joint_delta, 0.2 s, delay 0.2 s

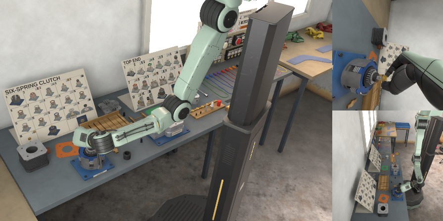R joints -69 17 71 -61 -92 29, 441 354 156, 30 -72 -62, 93 37 3, 8, tips 20 37 148, 21 74 150, 9 53 76, -13 51 67. Torso joints 779. Base. Camera -424 1202 1178, 41 -71 -58, -84 -54 8

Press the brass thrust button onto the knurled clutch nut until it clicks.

R498502484501505514492t501506498i501493498m500501500r500500501
